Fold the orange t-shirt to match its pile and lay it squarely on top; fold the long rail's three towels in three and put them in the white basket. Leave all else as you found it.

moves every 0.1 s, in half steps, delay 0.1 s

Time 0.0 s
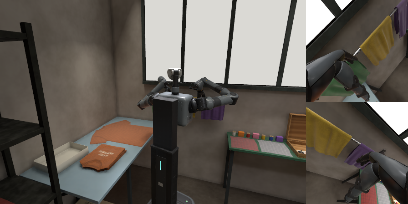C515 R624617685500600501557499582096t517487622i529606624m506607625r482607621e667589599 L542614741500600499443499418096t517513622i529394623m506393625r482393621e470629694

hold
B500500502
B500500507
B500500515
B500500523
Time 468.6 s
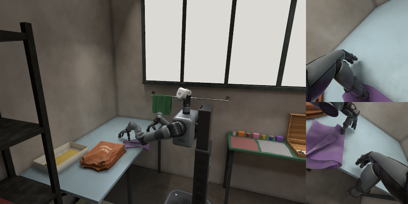C515 R495708683509598485410514540080t516498624i528594624m506595625r483595621e583708660 L423718671492600505582509444096t517510622i529394623m506393625r482393621e481668571

R494500490498502501500
R489500483496502501500e498500501
R484500476496502501500e501498513
R482500470496502501500e499498513
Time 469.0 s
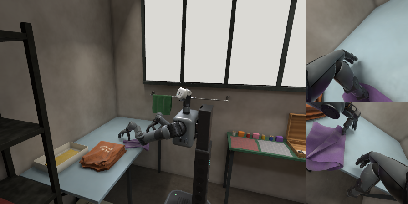C515 R494708680508598483410514541080t516498624i528594624m506595625r483595621e583708660 L423718671492600505582509444096t517509622i529394623m506393625r482393621e481668571

R481500467494502502500e494500500
R478500466493502503500
R478500464493502503500e489500494
R481502462494502502500e497498508
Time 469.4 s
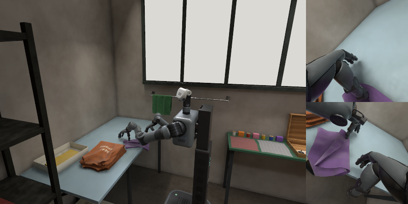C515 R490708673506598479410515542080t516498624i528594624m506595625r483595621e581708660 L423718671492600504582509444096t517509622i529394623m506393625r482393621e480668571

R484502463494504502500e499498509
R484502463492504501500e494500496
R484502463492502501500
R483502461494502502500e491502493
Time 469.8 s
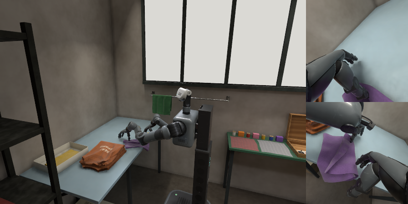C515 R486708665504596474411516543080t516498624i528594624m506595625r483595621e580708661 L423718671492600504582509444096t517509622i529394623m506393625r482393621e480668571

R483502461496504501500e495498510
R487506466494504502500e500496511
R491512476494504500500
R494516483494504500500
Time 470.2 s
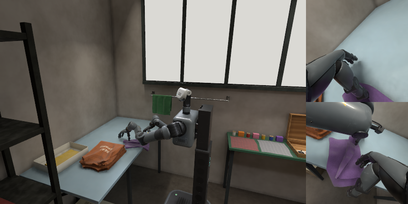C515 R483708656502595470412516545080t516498624i528594624m506595625r483595621e579708661 L423718671492600505582509444096t518509622i529394623m506393625r482393621e480668571

R497518493
R499516498
hold
hold
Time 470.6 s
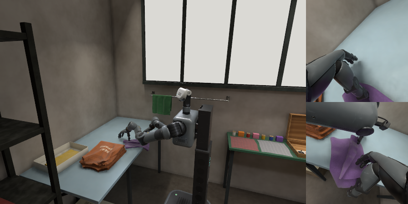C515 R482712654502595468413517546080t516498624i528594624m506595625r483595621e580708660 L423718671492600505582509444096t518509622i529394623m506393625r482393621e480668571

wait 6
Lt500499501
hold
hold
Lt500498500
hold
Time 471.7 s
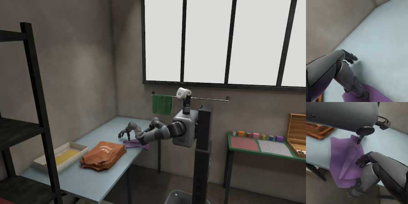C515 R482712654502595468413517546080t516498624i528594624m506595625r483595621e580708660 L423718671492600505582509444096t517510622i529394623m506393625r482393621e480668571

R500502500
R500504500
hold
R498504501
R498504501
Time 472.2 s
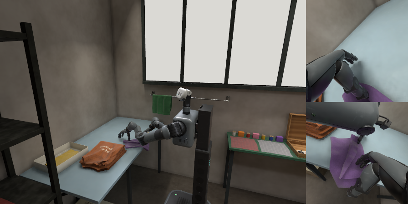C515 R482713654502595468413517546080t516498624i528594624m506595625r483595621e581708660 L423718671492600505582509444096t517509622i529394623m506393625r482393621e480668571

R499504503
R501504508500498500500
R500504511 L500504500
R501504513500498500500
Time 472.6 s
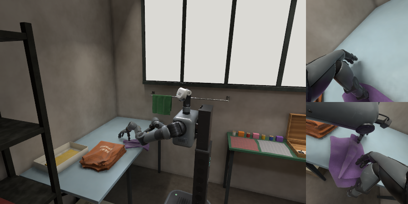C515 R482713655502595468412517545080t516498624i528594624m506595625r483595621e581708660 L423718671492600505582509444096t517509622i529394623m506393625r482393621e481668571

R499504513 Lt501499501
R499504513500498500500 L499504498
R499502513500496500500
R499502515500496500500r500501500 L501504497t501499500
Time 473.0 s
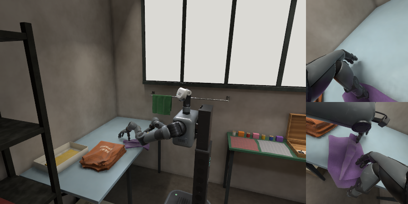C515 R482714658502595468412517543080t516498624i528594624m506595625r483595621e581708661 L423718671492600505582509444096t517509622i529394623m506393625r482393621e480668570

R498502518
R498504518500498500500 L501506497
R499504520500496500500 L501506497
R497502520499496498500 L503504497
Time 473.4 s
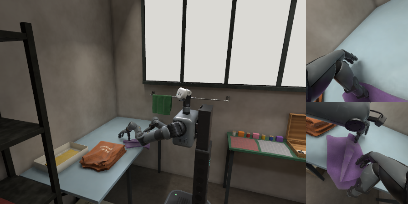C515 R482714661503595468410516541080t516498624i528594624m506595625r483595621e582708663 L423718670492600505582509444096t518508622i529394623m506393625r482393621e480669570

R497502520499496498500 L503506497
R495502521500496500500 L501506497
R494502524500496500500m500501500 L503506497
R494504524499494498500 L504506494
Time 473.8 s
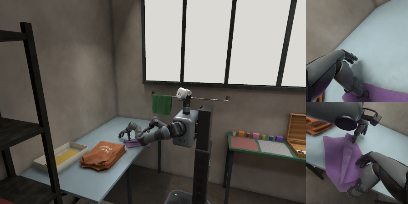C515 R481714666504595469409517538079t516498624i528594624m506595625r483595621e581707665 L424718670492600505582509444096t518508622i529394623m506393625r482393621e480669569

R492504524499494498500 L504504494
R492502524500496500500 L504506494
R490504525498496501500 L504506494t499500500
R488504524498494501500 L504504494
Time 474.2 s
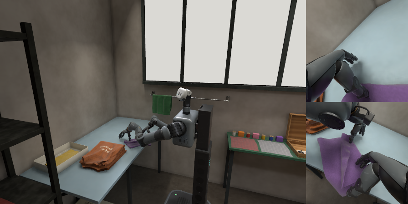C515 R479714671506595469407517534079t516498624i528594624m506594625r483595621e579706668 L425718669492600505582509444096t518507622i529394623m506393625r482393621e480670567

R487502522499494498500m500502500 L504506494t499501500
R487502522499494498500 L503506492
R486504520500494500500 L505506492t499500500
R486504518500494500500 L506506493t499500500
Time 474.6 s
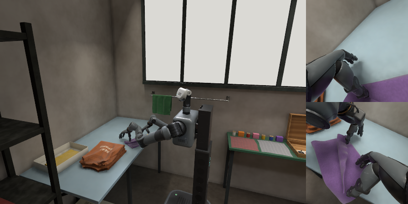C515 R477714676507595469406517529080t516498624i528594624m506595625r483595621e577704671 L426718667492600505582509444096t518508622i529394623m506393625r482393621e480670566

R486504518499496498500 L506504493
R485504516499496498500 L506506493
R484502515500496500500 L503506492
R483504513500496500500r500501501 L503506492
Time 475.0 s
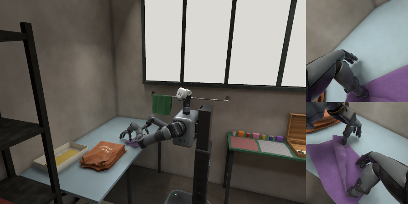C515 R473714680508595469405517525080t516498624i528594624m506595625r483595621e573702674 L428718666492600505582509444096t518507623i529394623m506393625r482393621e479672563

R485502510499496498500 L506506493
R486502509499496498500m500502500 L506506493
R486504509500496500500r500501500 L504504494
R486504508500496500500 L504504494
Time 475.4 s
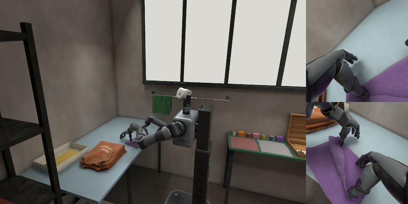C515 R471714682510595470404517522080t516498624i528594624m506595625r483595622e570701675 L429718665492600505582509444096t518506623i529394623m506393625r482393621e479672562

R487504505497496499500 L502506495
R487504505497496499500 L502506495
R489502504r500502499 L502504495
R490504502499498498500 L502506495
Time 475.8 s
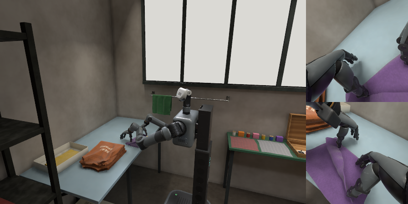C515 R468714683510595470403517519080t516498624i528594624m506595625r483594622e568699676 L430718664492600505582509444096t518506623i529394623m506393625r482393621e479673561

R490504502 L502506495
R490504502500498500500 L502504495
R492504501500496500500 L502506495
R492502501 L503506497
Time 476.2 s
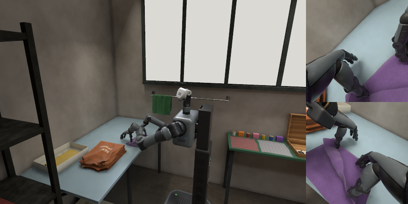C515 R466714684511595470403517517080t516498624i528594624m506595625r483595621e566698677 L430718663492600505582509444096t518506623i529394623m506393625r482393621e479673560

R492502501 L503506497
hold
hold
Rm500501500
hold
Rr500500501
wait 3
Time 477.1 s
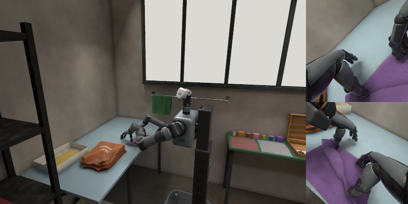C515 R465714684511595470403517517080t516498624i528594624m506595625r483595621e565698677 L431718663492600505582509444096t518506623i529394623m506393625r482393621e479673559

hold
Lt500502499
hold
hold
Lt500501500
Rr500500499
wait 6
Rr500499501
hold
hold
Lt499501500
hold
hold
hold
hold
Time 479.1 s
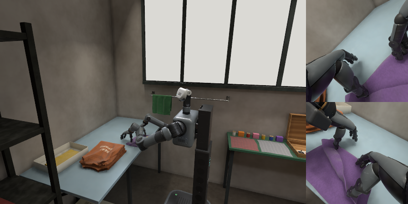C515 R465714684511595470403517517080t516498624i528594624m506595625r483595621e565698677 L431718663492600505582509444096t518506623i529394623m506393625r482393621e479673559

hold
Rm500501501
hold
hold
Rm500501500
Lt500502499
hold
Rm500501499
Lt500501500
hold
hold
Rm500502500
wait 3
L500494500
L500488500
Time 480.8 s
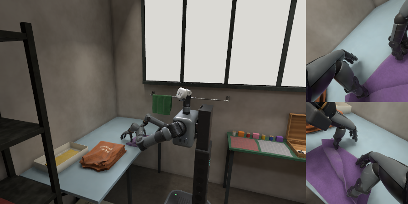C515 R465714684511595470403517517080t516498624i528594624m506595624r483595621e565698677 L431718663492600505582509444096t518506622i529394623m506393625r482393621e479673559

L501480497
L506472498t499498501i500503501m500503500r500503500
L513470495498502494500t499502501i500502501m500502500r500502500
L521472492496504489500t499501501i500503501m500504500r500504500
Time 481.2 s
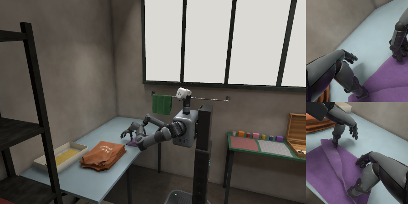C515 R465714684511595470403517517080t516498624i528594624m506595624r483595621e565698677 L431714662492600505582509444096t518507622i529394624m506394625r482394621e478673558

L525478488496504489500t500502500r500502500
Rm500501501r500500499 L528484485494504490500t500499501i500502501r500502500
L531488482494504490500t500497501m500499500r500502500
L532490483494504490500t500491502i500502501m500501500r500504500
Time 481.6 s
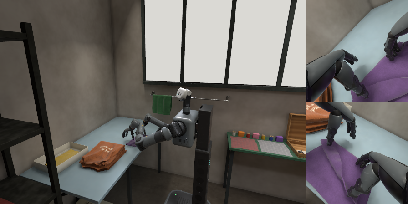C515 R465714684511595470403517517080t516498624i528594624m506595624r483595621e565698677 L437709659500600502581501441094t517508623i529398625m506397625r482397621e477671556

L532496483494506490500t500497500i500504500m500504500
Rr500500501 L532498483493508488500t500499500i500502500m500501500r500504500
Rm500501500 L533502481492508486500t500503499i500498499m500501500r500502500e496496489
L532504483492508486500t500498499i500498498m500504500r500504500
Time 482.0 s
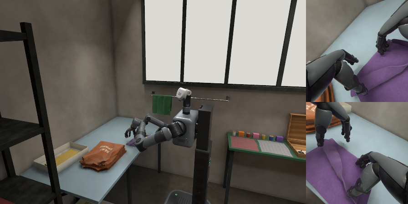C515 R465714684511595470403517517080t516498624i528594624m506595625r483595620e565698677 L445707655508600497578492438085t517503624i528404627m506400625r483401621e477672553

Rm500501499 L523510487494506490500i500498498
L516516492495504493500m500504500
L509520495m500503500
L504518499i500501499
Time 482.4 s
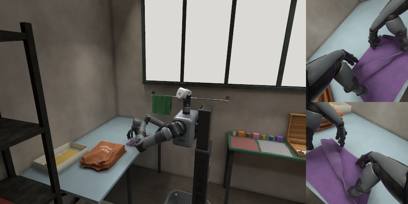C515 R465714684511595470403517517080t516498624i528594624m506595624r483595621e565698677 L450709652515598492574483435081t517501623i528404626m506403625r483405621e477672551

L500510500
hold
hold
L500504500
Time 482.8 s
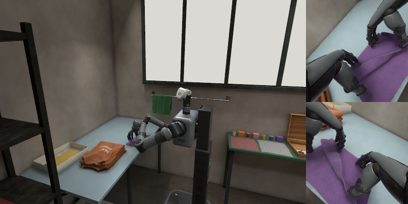C515 R465714684511595470403517517080t516498624i528594624m506595624r483595621e565698677 L451712652516598491574483435079t517501623i528405625m506405625r483405621e477673551

L498508501
L498510501
Rm500501501 L500510500
L502506499
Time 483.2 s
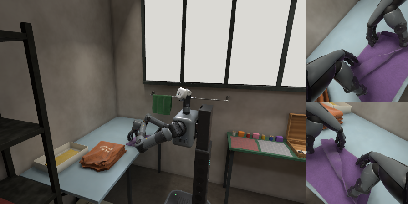C515 R465714684511595470403517517080t516498624i528594624m506595624r483595621e565698677 L451713652516598491574483435079t517501623i528405625m506405625r483405621e478674551

L504502500500498500500
L508500499
L512502498500498500500
L514502497500496500500
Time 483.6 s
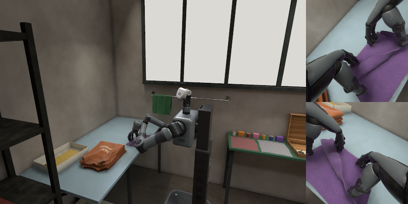C515 R465714684511595470403517517080t516498624i528594624m506595625r483595621e565698677 L452714652516598492575483436079t517501623i528405625m506405625r483405621e478674551

L514500497500496500500
L514500497500496500500
Rm500501499 L514500497
L516500498500498500500
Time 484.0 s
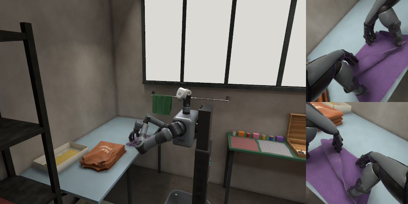C515 R465714684511595470403517517080t516498624i528594624m506595625r483595621e565698677 L456714651516598492577483438079t517501623i528405625m506405625r483405621e479675550

L514502497500496500500
L514502497
L515500499500498500500
L515500499500496500500
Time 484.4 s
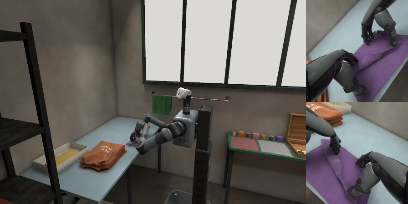C515 R465714684511595470403517517080t516498624i528594624m506595624r483595621e565698677 L459714650516598493578483440079t517501623i528405625m506405625r483405621e479677549

L512500498
Rm500501501 L510500498499498498500
L506500498
L504500499500498500500
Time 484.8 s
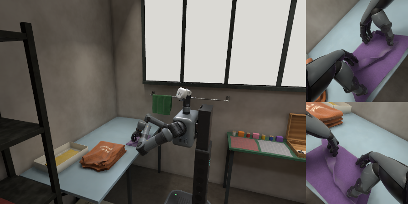C515 R465714684511595470403517517080t516498624i528594624m506595625r483595621e565698677 L461714650517598493579483441079t517501623i528405625m506405625r483405621e480678549

hold
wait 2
L503500501
Rr500501500 L506500500
L509500496500498500500
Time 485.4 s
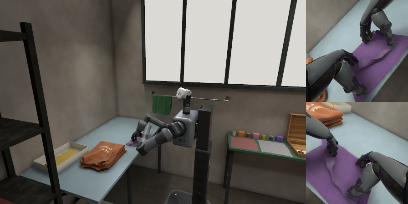C515 R465714684511595470403517517080t516498624i528594624m506595625r483595621e565698677 L462714650516598493580483442079t517501623i528405625m506405625r483405621e480678549

L513500495500496500500
Rm500501499 L515502494
L516502496498496501500
L518500495e499500498
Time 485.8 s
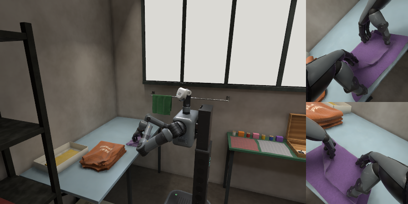C515 R465714684511595470403517517080t516498624i528594624m506595625r483595621e565698677 L465714649516598494581483443079t517501623i528405625m506405625r483405621e481679548

L518500495500496500500e500500496
L517500494
L518502495500496500500
L518502495
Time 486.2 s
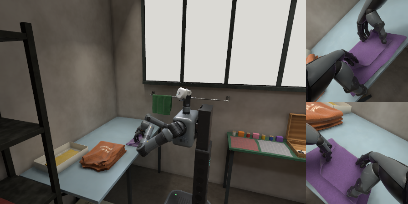C515 R465714684511595470403517517080t516498624i528594624m506595624r483595621e565698677 L469714647516598494582483446079t517501623i528405625m506405625r483405621e481680547

Rm500501501 L518500495499496498500
L517500494
L517500494500496500500
L518500495
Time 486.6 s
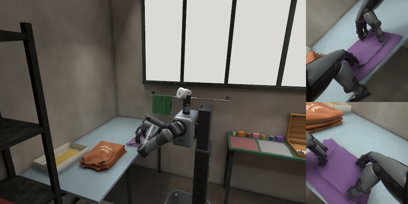C515 R465714684511595470403517517080t516498624i528594624m506595625r483595621e565698677 L473714646517598494584483449079t517501623i528405625m506405625r483405621e483681546

L518502495500496500500
L518502495
L518500495500496500500
L516500496
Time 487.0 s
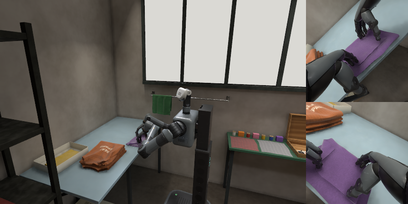C515 R465714684511595470403517517080t516498624i528594624m506595625r483595621e565698677 L477714645517598495585483451079t517501623i528405625m506405625r483405621e484683546

L514502497500498500500
L511500496499498498500
L507500497499498498500
hold
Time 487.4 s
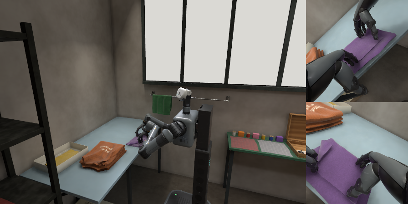C515 R465714684511595470403517517080t516498624i528594624m506595625r483595621e565698677 L480714644517598495586483453079t517501623i528405625m506405625r483405621e484684546

Rm500501499
L500500500
hold
hold
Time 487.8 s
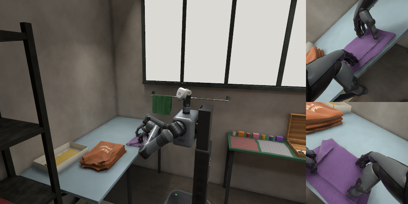C515 R465714684511595470403517517080t516498624i528594624m506595624r483595621e565698677 L480714644517598495587482453079t517501623i528405625m506405625r483405621e485684546

L500492500
L498482501498502501500
Rm500500501 L494474502499504503500
Rr500500501 L490472502500508500500
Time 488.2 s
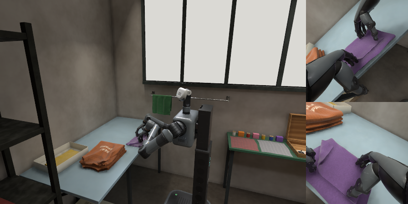C515 R465714684511595470403517517080t516498624i528594624m506595624r483595621e565698677 L480711644517598494586483452079t517501623i528405625m506405625r483405621e484683547

L480478503500512500500
L471486507500518500500
Rr500500499 L462492508500518500500e483478494
Rm500501500r500500499 L457496510500516500500
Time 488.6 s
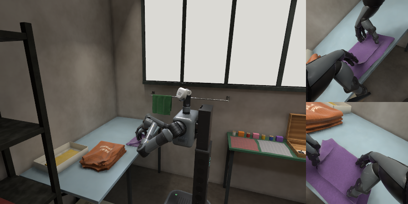C515 R465714684511595470403516517080t516498624i528594624m506595625r483595622e565698677 L474707645516598492580483442079t517501623i528405625m506405625r483405621e481679546

L457496510500514500500
L457496510500514500500
L457496510500516500500
L456498508500516500500
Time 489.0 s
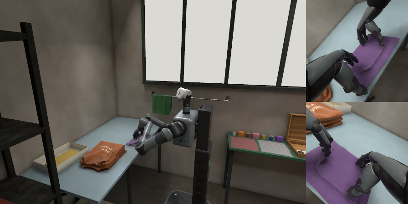C515 R465714684511595470403517517080t516498624i528594624m506595625r483595621e565698677 L464706648515598490572482433079t517501623i528405625m506405625r483405621e478675547

L455500506501516502500
L455504506503518501500
L458506508502518499500
L459508505500518500500
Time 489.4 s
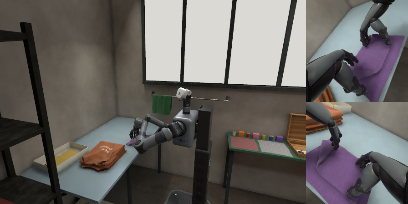C515 R465714684511595470403517517080t516498624i528594624m506595625r483595621e565698677 L456707649514598489564483425079t517501623i528405625m506405625r483405621e477673547

Rr500500501 L471510503500518500500
L483512500501516502500
L492514501
L497518499500502500500
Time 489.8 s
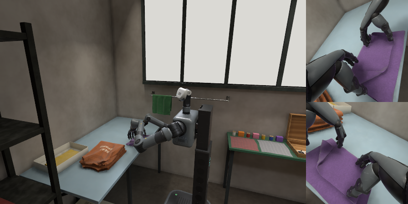C515 R465714684511595470403517517080t516498624i528594624m506595625r483595621e565698677 L450709649512599487554483417079t517501623i528405625m506405625r483405621e476671548

L500512500
Rm500501499 L500504500
Rr500501500
hold
Rm500501500
L499504498
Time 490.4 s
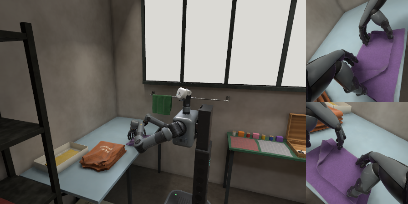C515 R465714684511595470403517517080t516498624i528594624m506595624r483595621e565698677 L450711649512599487554483417079t517501623i528405625m506405625r483405621e476672547

Rr500501499 L499508498
Rm500501501 L500510500
L500510500499500498500
L499510498
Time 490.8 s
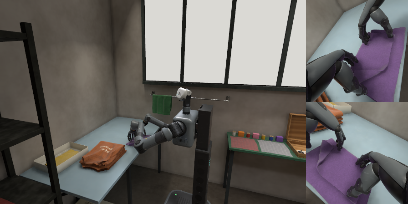C515 R465714684511595470403517517080t516498624i528594624m506595624r483595621e565698677 L450713649512598487554483417079t517501623i528405625m506405625r483405621e476672547

L499508498
L501504497
L502502495
Rr500500501 L505500490
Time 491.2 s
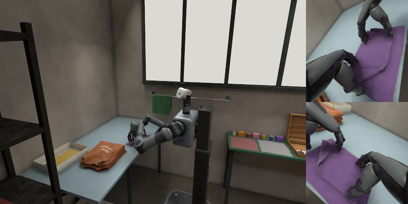C515 R465714684511595470403517517080t516498624i528594624m506595625r483595620e565698677 L450714648513598487553482417079t517501623i528405625m506405625r483405621e477673547

L506500487
L507500485
L509500484500498500500
L511500485
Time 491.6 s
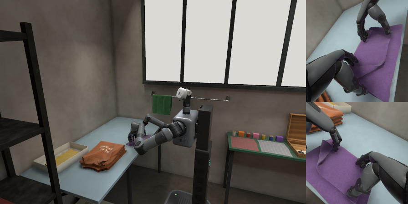C515 R465714684511595470403517517080t516498624i528594624m506595625r483595621e565698677 L452714645512598487554483417079t517501623i528405625m506405625r483405621e477674544

L511502483
L509502484
L509500486500498500500
L509500486
